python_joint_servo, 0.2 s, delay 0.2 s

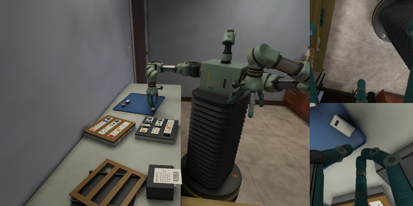R joints 78 74 -75 126 -130 116 140, 367 -363 93, 1 0 -100, 60 80 0, 11, tips 0 -24 146, 7 4 147, -7 4 147. L joints 117 58 -82 121 -113 138 -74, 356 279 295, 0 0 -100, 0 -100 0, 142, tips 0 82 147, 71 -41 147, -71 -41 147. Torso joints 324. Base. Camera 1161 496 658, -62 -65 -43, -72 70 -1
right.servo_j([1.364, 1.297, -1.316, 2.202, -2.262, 2.017, 2.444])
right.gripper.move(0.011)
right.move_thumb(0.000, -0.024, 0.146)
right.move_index(0.007, 0.004, 0.147)
right.move_middle(-0.007, 0.004, 0.147)
left.servo_j([2.048, 1.014, -1.433, 2.106, -1.978, 2.417, -1.298])
left.gripper.move(0.142)
left.move_thumb(0.000, 0.082, 0.147)
left.move_index(0.071, -0.041, 0.147)
left.move_middle(-0.071, -0.041, 0.147)
torso.move(0.324)
base.move(0.000, 0.000, 0.000)

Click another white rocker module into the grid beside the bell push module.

right.servo_j([1.273, 1.366, -1.318, 2.238, -2.272, 1.925, 2.558])
right.move_thumb(0.000, -0.024, 0.147)
right.move_index(0.007, 0.004, 0.146)
right.move_middle(-0.007, 0.004, 0.146)
left.servo_j([2.048, 1.013, -1.435, 2.105, -1.980, 2.416, -1.299])
